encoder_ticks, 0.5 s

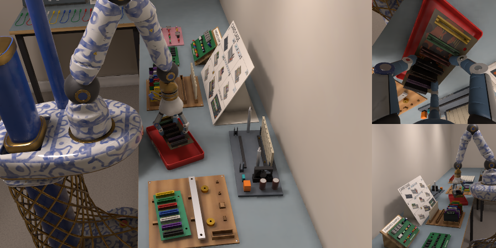R joints -9 21 4 142 -3 14 -4, 342 64 79, 3 2 -100, 95 32 3, 72, tips 0 -46 146, 36 22 147, -36 23 146. Torso joints 576. Base. Camera 320 -1063 1003, 5 78 -63, 100 -9 -3
1951,2293,2091,3668,2015,2212,2003,72,0,-46,146,36,22,147,-36,23,146,576,0,0,2048

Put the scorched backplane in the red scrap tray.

1916,2427,2052,3654,2003,2094,2030,57,0,-32,145,24,12,144,-25,14,143,576,0,0,2048
